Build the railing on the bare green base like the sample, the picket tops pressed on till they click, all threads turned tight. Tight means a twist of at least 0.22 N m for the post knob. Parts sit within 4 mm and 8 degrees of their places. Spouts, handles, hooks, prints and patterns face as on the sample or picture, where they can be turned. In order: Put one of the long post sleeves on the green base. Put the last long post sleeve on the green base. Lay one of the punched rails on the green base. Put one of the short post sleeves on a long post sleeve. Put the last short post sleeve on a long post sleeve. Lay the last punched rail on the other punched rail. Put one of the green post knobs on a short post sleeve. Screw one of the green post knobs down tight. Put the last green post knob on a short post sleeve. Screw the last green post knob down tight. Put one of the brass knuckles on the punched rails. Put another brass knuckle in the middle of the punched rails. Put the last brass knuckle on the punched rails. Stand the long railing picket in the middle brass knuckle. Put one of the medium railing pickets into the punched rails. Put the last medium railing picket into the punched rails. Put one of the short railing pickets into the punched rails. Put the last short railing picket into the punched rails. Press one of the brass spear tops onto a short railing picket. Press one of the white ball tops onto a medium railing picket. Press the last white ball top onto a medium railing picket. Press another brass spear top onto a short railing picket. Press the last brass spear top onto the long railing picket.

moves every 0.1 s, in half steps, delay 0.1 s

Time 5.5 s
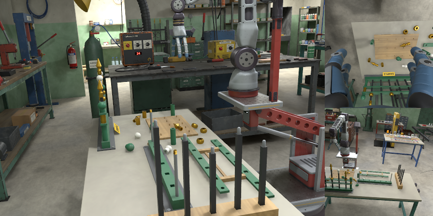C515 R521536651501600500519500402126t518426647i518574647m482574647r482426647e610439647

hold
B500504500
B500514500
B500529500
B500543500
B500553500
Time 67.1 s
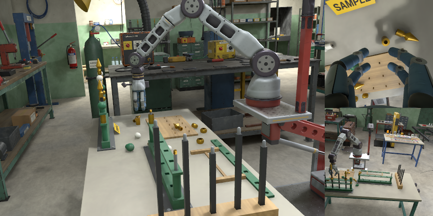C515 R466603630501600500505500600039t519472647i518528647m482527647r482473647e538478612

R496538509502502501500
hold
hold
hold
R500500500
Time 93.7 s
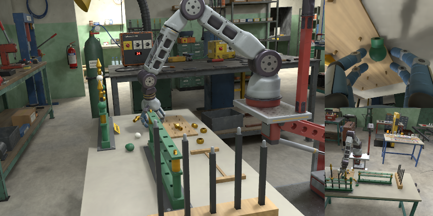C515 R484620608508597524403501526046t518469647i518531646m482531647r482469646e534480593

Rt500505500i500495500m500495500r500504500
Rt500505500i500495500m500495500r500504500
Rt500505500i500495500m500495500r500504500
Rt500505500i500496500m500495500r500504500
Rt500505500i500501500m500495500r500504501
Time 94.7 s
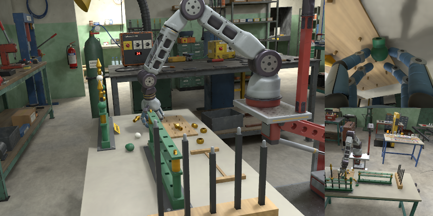C515 R484620608508597524404501527034t518477646i518527647m482517647r482480647e534481593

Rm500495500r500506500
Rm500495500r500506500
Rm500495500r500505500
Rm500495500r500506500
Rm500495500r500506500
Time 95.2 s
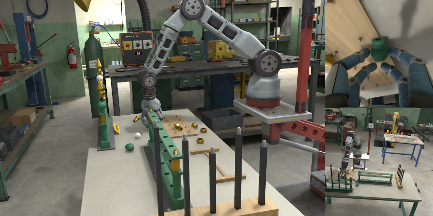C515 R484620608508597524404501527035t518476646i518527647m482510647r482489647e534481593

Rm500495500r500505500
Ri500498500m500498499r500502499
Rt500509497i500485496m500487493r500513493
Rt500518494i500473490m500476486r500524486
Rt500523491i500468486m500470481r500530481
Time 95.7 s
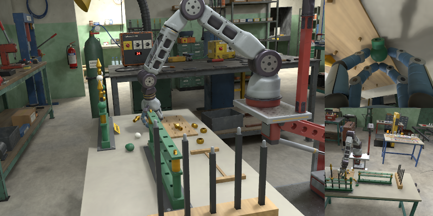C515 R484620608508597524404501527030t518477646i518523646m482505646r482494646e534481593

hold
hold
R500474500i500469486
R501444496502498501500
R501412481510490502500
R502394462519480501500
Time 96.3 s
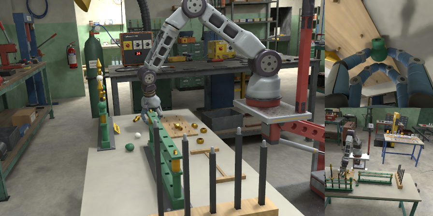C515 R484614608508597525404501526028t518479646i518523646m482504645r482495645e537477593

R504382448532472500500
R503386439543466500500
R503394434553464502500
R503404432561464503500
R504418426562464506500
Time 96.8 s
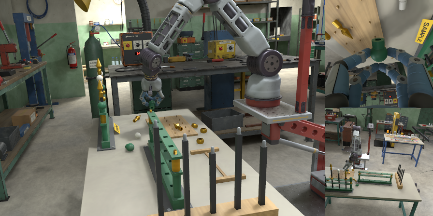C515 R484584595496583555400496499028t518479646i518523646m482504645r482495645e552464577

R504432420563464510500
R505450412561464514500
R505468403561462516500
R506482395559462519500
R506496388554460522500
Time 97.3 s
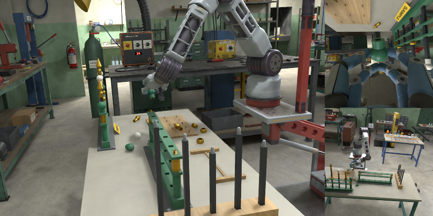C515 R484566573465539585407498463028t518479646i518523646m482504645r482495645e558469554

R504504387543462522500
R505508396530468521500
R502522430518480514500
R501534466509490506500
R499524491
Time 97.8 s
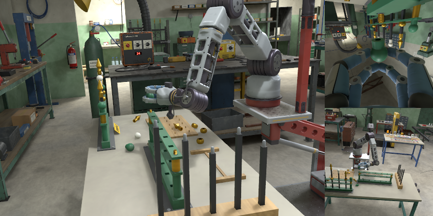C515 R484567545436501577423500436028t518479646i518523646m482504645r482495645e559484532

R501508498
hold
hold
hold
R502504501505500509500
R504508501509500516500
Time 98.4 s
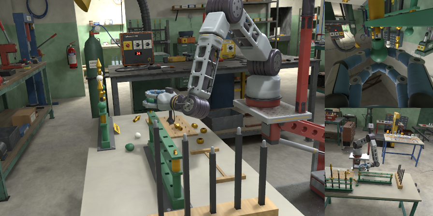C515 R484570544435499576424501435028t518479646i518523646m482504645r482495645e558487530

R502510501506500513500
R502508501502500505500
R500508500
R500508500
R500510500
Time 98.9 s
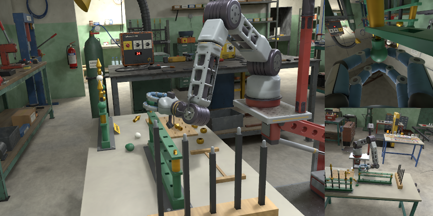C515 R484572544436491576424497435028t518479646i518523646m482504645r482495645e556492528

R500510500
R500510500
R500508500
R499498502
hold
